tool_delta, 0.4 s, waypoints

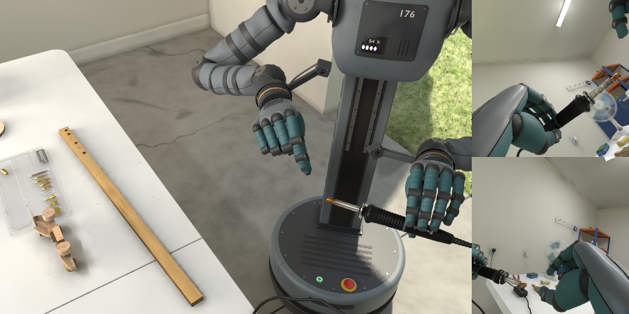R 107 518 559, 31 51 -80, -29 -75 -59, 10, tips 15 29 124, 15 65 125, 6 43 74, -10 40 66, -21 39 59. L 258 543 460, -34 30 -89, 19 95 25, 15, tips 15 -30 124, 21 -61 125, 4 -60 126, -12 -58 121, -28 -57 109. Camera 771, 0 67 74, 100 0 0

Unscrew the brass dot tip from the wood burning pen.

R536465520484540525501t500499500i500500500m500501500r500500500l500501500 L463508509477534514485t501480493i500511497m500505497r500503499
